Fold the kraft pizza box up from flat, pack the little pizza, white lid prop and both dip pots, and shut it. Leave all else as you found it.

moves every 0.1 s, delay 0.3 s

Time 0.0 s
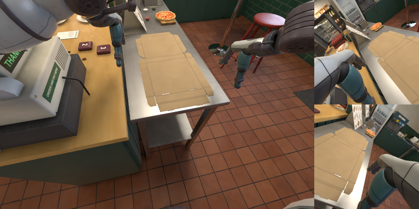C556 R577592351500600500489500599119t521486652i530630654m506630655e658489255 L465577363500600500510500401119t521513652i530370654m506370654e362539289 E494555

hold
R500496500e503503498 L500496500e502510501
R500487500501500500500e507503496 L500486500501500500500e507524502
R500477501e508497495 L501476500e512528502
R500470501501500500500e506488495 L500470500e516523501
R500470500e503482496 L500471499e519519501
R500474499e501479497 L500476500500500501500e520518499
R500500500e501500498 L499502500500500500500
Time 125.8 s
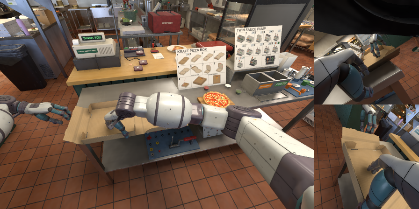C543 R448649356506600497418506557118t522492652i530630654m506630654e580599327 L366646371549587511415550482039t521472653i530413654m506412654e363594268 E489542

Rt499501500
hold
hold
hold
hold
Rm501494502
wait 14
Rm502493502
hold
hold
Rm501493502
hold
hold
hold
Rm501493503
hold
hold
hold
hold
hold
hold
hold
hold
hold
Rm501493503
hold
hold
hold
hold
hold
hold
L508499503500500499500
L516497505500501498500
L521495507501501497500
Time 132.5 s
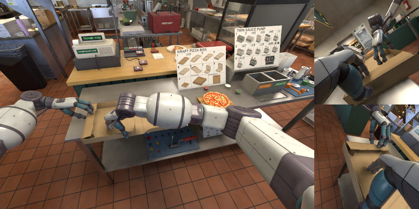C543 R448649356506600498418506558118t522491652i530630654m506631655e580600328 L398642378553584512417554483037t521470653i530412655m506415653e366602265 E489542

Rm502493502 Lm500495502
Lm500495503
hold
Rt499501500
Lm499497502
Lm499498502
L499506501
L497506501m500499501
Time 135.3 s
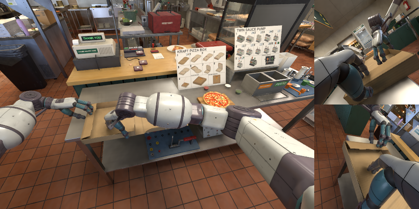C543 R448649356506600497419507558119t522491652i530630654m506631654e580600328 L397642378553584512418554483038t521471653i530413655m505412655e365602265 E489542

Rt499501500
Lm500508498
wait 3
Lm500508498
Rm501492503
hold
hold
Rm501491503 L497507501
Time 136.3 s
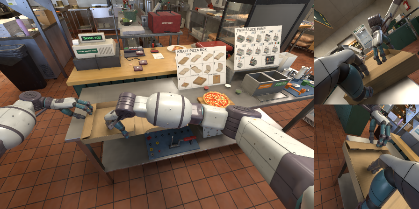C543 R448649356506600497418507557119t522491652i530630654m506631654e580600328 L397642378553584512418554483037t521471653i530413655m506413655e365602265 E489542

hold
hold
L497507501
hold
hold
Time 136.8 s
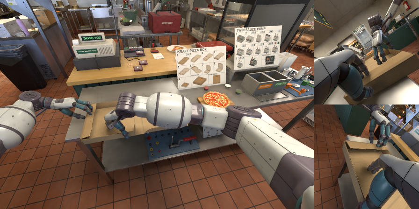C543 R448649356506600497418507557119t522491652i530630654m506631654e580600328 L397642378553584512418554483037t521471653i530413655m506413654e365602265 E489542

hold
Lm501507498
hold
hold
hold
hold
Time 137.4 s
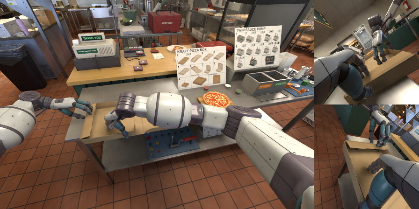C543 R448649356506600497418506557119t522491652i530630654m506631654e580600328 L397642378553584512418554483037t521471653i530413655m506413654e365602265 E489542

Lm500506499
Rm502491503
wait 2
R501515498494501495500 Lm500506499
R501515497494502495500
R500515497494502495500
R500515497495502494500
R500515497495503494500t500496500m501490502 Lm500505500
R500515496494503495500t500495500
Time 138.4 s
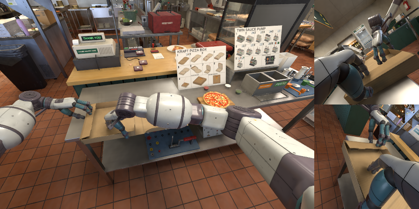C543 R448649355506600497419506559118t522491652i530630654m506631655e580600327 L397642378553584512418554483037t521471653i530413655m506414654e365602265 E489542

R500515497494503495500
R501515497494503495500
R501515497495503495500
R501515496495503495500
R500515496494503495500m500491503 Lm500506498
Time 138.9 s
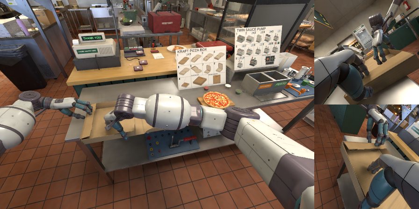C543 R447649355505600496423506563119t521486652i530630654m506630654e579601327 L397642378553584512418554483037t521471653i530413655m506413655e365602265 E489542

R500513497494503495500
R501504497e492493506
R501492499m500490503 Lm500505499
R499475505495502496500 Lm500505499
R495461514498504498500m500499500
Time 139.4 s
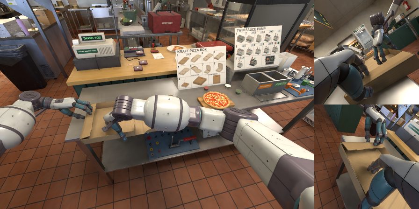C543 R447649354505600496426506567119t521487652i530630654m506631654e577602327 L397642378553584512418554483037t521471653i530413655m506413655e365602265 E489542

R489461531501508500500m499507498
R483472546502511501500m499508498e477482511
R479484556503513502500e472486510
R477491560504513503500m500503499e470490507
R477500560505513503500e468496504
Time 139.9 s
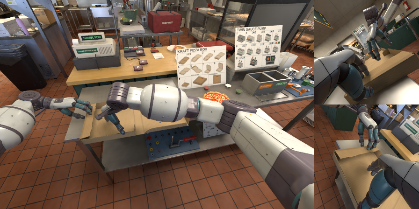C543 R446636359507600494431510572119t521487652i530630654m506624656e573595331 L397642378553584512418554483037t521471653i530413655m506413654e365602264 E489542

R477503561506514504500e466497503
R478514558506514504500e466501500
R480524552506513504500e467506497 Lm500504499
R486535532505509503500e477513494
R492541513504503502500
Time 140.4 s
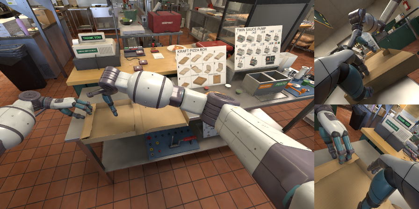C543 R435631388502600498449503586119t521487652i530630654m506631655e558590335 L397642378553584512417554483037t521471653i530413655m506414654e366602264 E489542

R495536499504495502500
R495525496506489503500
R494519494507486504500
R494518494506486504500
R495513495504489502500
